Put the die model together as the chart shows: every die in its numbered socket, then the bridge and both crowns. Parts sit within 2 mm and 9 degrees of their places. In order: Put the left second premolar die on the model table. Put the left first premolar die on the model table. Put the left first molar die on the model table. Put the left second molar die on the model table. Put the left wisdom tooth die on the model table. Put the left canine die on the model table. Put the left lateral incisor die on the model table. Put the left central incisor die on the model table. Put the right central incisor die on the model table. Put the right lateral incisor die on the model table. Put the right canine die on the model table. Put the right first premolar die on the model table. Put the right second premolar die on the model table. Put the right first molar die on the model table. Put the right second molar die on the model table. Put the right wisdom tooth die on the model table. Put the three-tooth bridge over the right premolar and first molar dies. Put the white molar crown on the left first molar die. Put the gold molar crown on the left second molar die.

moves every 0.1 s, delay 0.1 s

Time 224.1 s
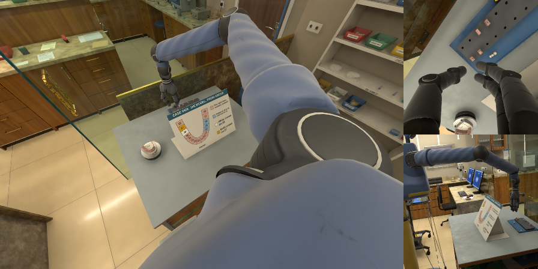C553 R449684459502600496595497470017t500479677i515518678m485519678e531550409 E455552

R524505532500512499500
R521505529500511499500
R519506525500509499500
R517507521500508499500
R514507518501506499500
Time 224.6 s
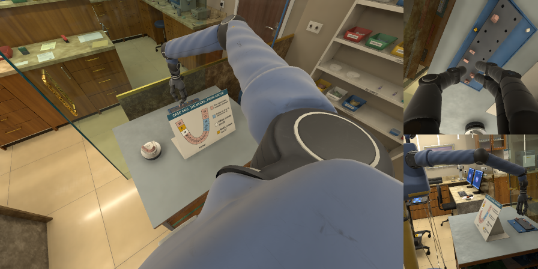C553 R461688474503600494587495452017t500479677i515518678m485519678e530555409 E455552

R511508514501504500500
R508508510501503500500
R506507507
R503506503
R502504500
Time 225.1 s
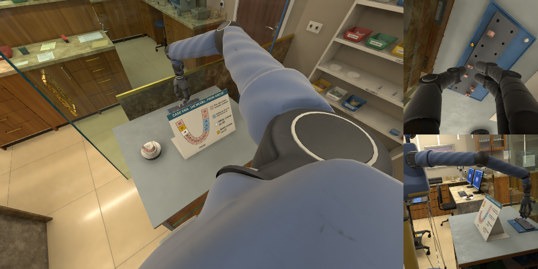C553 R466693482503600494584495446017t500479677i515518678m485519678e527560408 E455552

hold
hold
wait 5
R501498497
hold
hold
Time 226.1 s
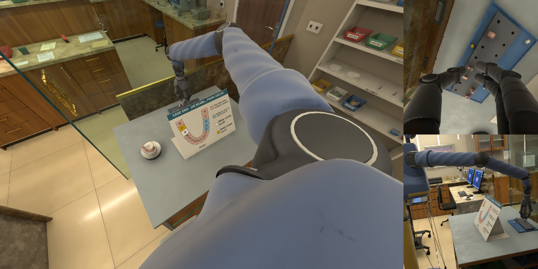C553 R466694481503600495584495446017t500479677i515518678m485519678e528560408 E455552

R500498498
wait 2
R500500498
R500503498
R500507498
R500509498500500499500
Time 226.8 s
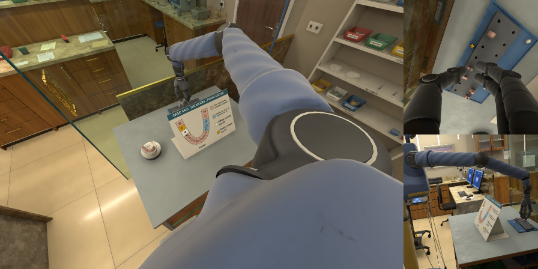C553 R466695481503600495584495446017t500479677i515518678m485519678e527561408 E455552

R500509498
R500508498
R500506498
R500504498
R500502498
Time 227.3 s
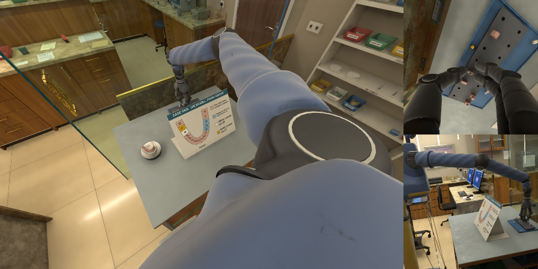C553 R466700481504600494584494446017t500479677i515518678m485519678e524565408 E455552

R501501498
hold
hold
Rt500504500i500496500m500496500
Rt500505500m500495500
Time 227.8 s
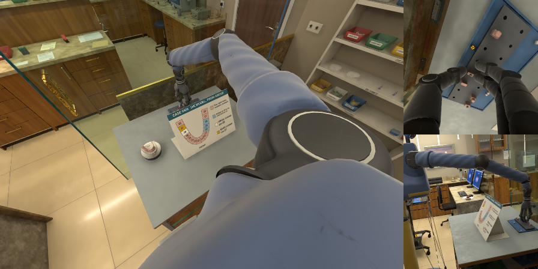C553 R466702481504600495584494446017t500479677i515518678m485519678e524566408 E455552

Rt500505500i500495500m500495500
Rt500505500i500495500m500495500
Rt500499500i500495500m500499500
Rt500499500i500495500
Ri500495500
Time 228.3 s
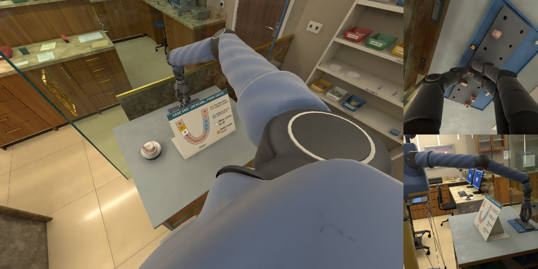C553 R466701481504600495584494446008t500483677i515511678m485515679e524565408 E455552

Rt500504499i500500499m500497499
Rt500507498i500499499m500494498
hold
hold
Rm500493498
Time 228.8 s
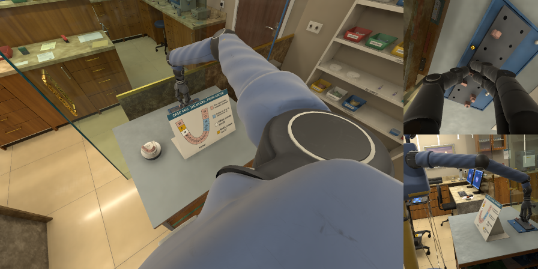C553 R466702481504600495584494446004t500485677i515508677m485515679e524565408 E455552

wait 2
R500497498
R500495498
R500492498
R501490498
R501486498
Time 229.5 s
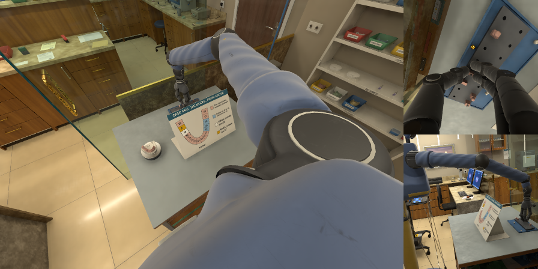C553 R466700481504600495584494446004t500485677i515508677m485515679e525564408 E455552

R500482498
R498477495500499500500
R496475491499497500500
R493475483499494500500
R489478476500491500500
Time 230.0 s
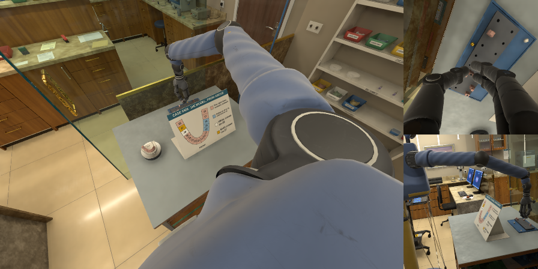C553 R465691480503600495585494448004t500485677i515508677m485515679e528559408 E455552

R485481469500488500500e501484502
R481484462500485499500e497484500
R477486456500483499500e497490500
R475489452499481500500e496492500
R474492450499480500500
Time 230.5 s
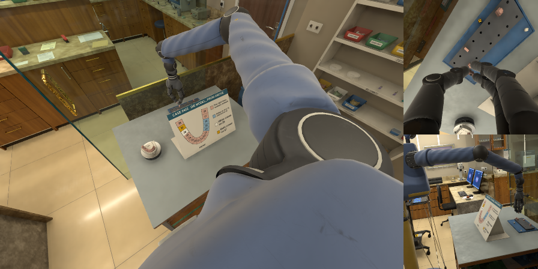C553 R456682464505600496595494469004t500485677i515508677m485515679e533549409 E455552

R474494450499480500500
R474494449500480500500
R475495449500481500500
R476495447499481500500
R477496448499481500500
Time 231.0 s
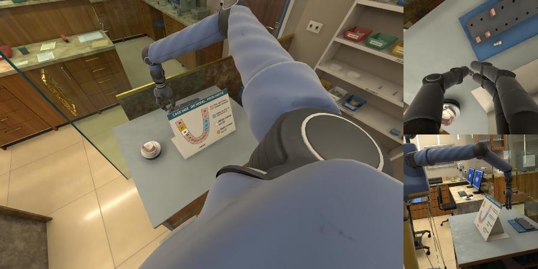C553 R441679436506600499599494508004t500485677i515508677m485515679e529544409 E455552

R479495448499480500500e481494498
R481496447500480500500
R483495448500481500500
R486496449499482500500
R490496453499484500500
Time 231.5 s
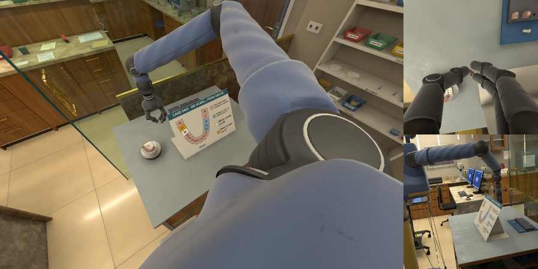C553 R432678412506600501592494540004t500485677i515508677m485515679e522541408 E455552

R493497456500485500500
R495497459500486500500e488498498
R495498463499487500500e488497498
R496500466499489500500
R497503470500490500500
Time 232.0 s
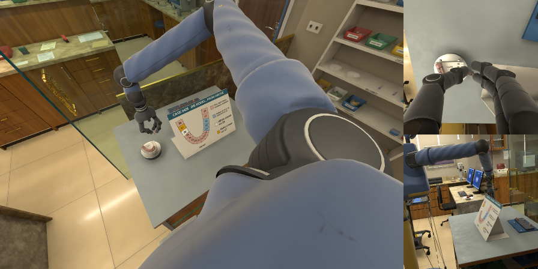C553 R428677389506600502576494565004t500485677i515508677m485515679e514539407 E455552

R498506475500492500500
R498508479499495500500
R499509484499497500500
R499509490
R500507495
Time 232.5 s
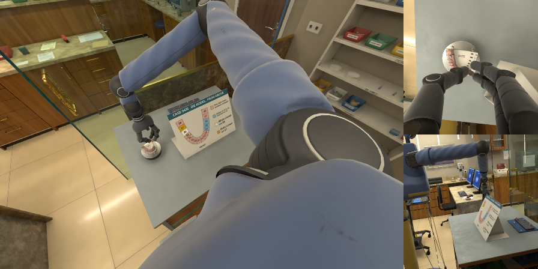C553 R427681379506600503569494572004t500485677i515508677m485515679e510541407 E455552

R500504497
R500501498
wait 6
R500499499
R500499499501500500500
hold
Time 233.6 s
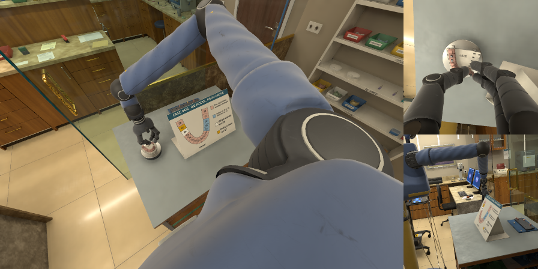C553 R426684378506600502569494572004t500485677i515508677m485515679e509543407 E455552

hold
R499500499499500499500
R499502499498499498500
R498505500497498497500
R498506500497497496500
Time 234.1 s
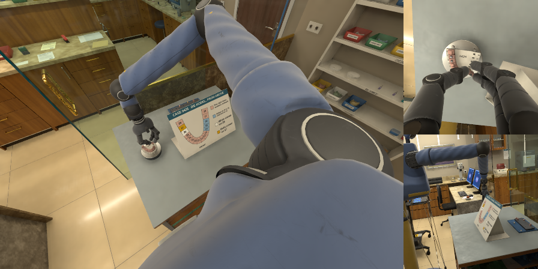C553 R426684378507600502568494573004t500485677i515508677m485515679e508543406 E455552

R498506500497497496500
R499505500497498497500
R499504499498499498500
R500504499499499498500
R500503499
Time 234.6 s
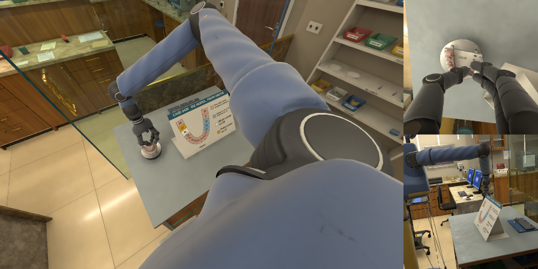C553 R426688378513599496565494576004t500485677i515508677m485515679e503546405 E455552

R500502498
R500500498
hold
hold
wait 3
R500500498500501501500
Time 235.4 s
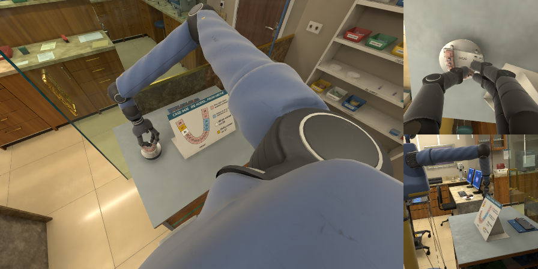C553 R426689379514599496565494576004t500485677i515508677m485515679e502546405 E455552

Rt500503499m500492497
R501501498500501501500
R501502497
R501502497
R501501498
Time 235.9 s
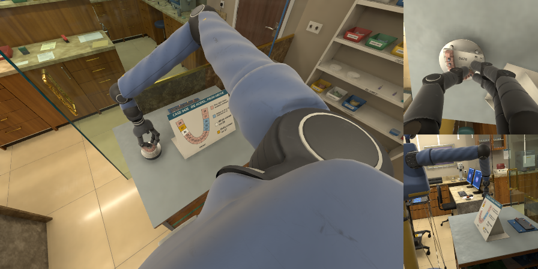C553 R426690378512599496566495575004t500485677i515508677m485514679e504547405 E455552

R501502499
hold
hold
hold
Rt500505498i500499499m500495498
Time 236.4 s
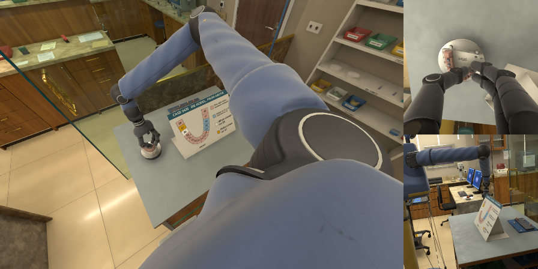C553 R426691378512599496566495575003t500485677i515508677m485512678e504548405 E455552

R500498498
hold
hold
R500499498
R500499498502500501500
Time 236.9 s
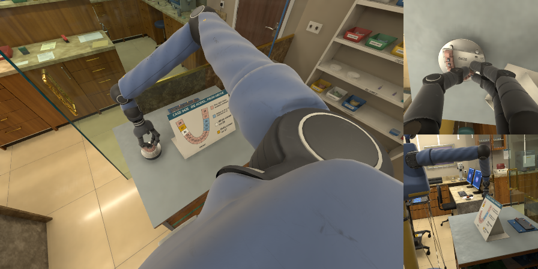C553 R426691378512599496566495575001t500486676i515507676m485512678e504548405 E455552

R500500497503500501500
R501500497504501502500
R501500497504501502500
R501500498504500501500
R500500498503500501500
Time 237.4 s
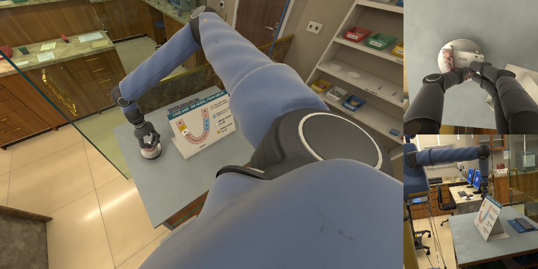C553 R426692378510600501566493574001t500486676i515507676m485512678e504548406 E455552

Rt500503499m500496498
R500499498501500500500t500501500m500498500e497499499
Rt500499500i500501500m500500499
Rt500498500i500503500m500501500
Rt500497499i500504500m500502499
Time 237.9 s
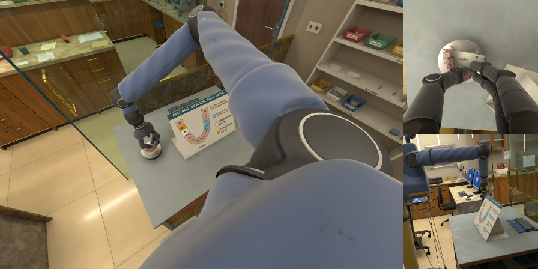C553 R426692377509599504566491574004t500484677i515508676m485515678e503547405 E455552

Rt500496499i500505500m500503499
Rt500495500i500507501m500504500
Rt500497500i500507501m500503500
Ri500506502
hold
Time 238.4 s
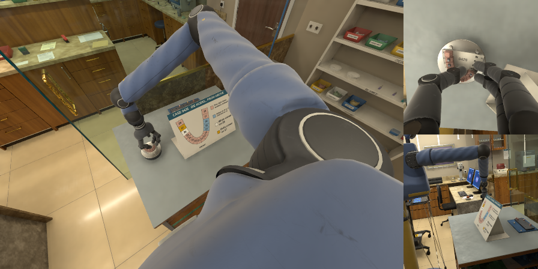C553 R426692377509599504566491574016t500479676i515516677m485519678e503547405 E455552

hold
R500495499
R500490499
R500481499t500500501
R501476499
R501474504500502500500
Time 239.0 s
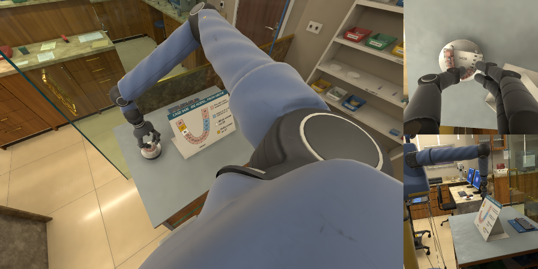C553 R426687378509600504566491574017t500479677i515518678m485519678e505543405 E455552

R501476511500504500500
R502481520500508500500
R504486528500511500500
R505491536500514500500e516498503
R506495542500517500500e516500503
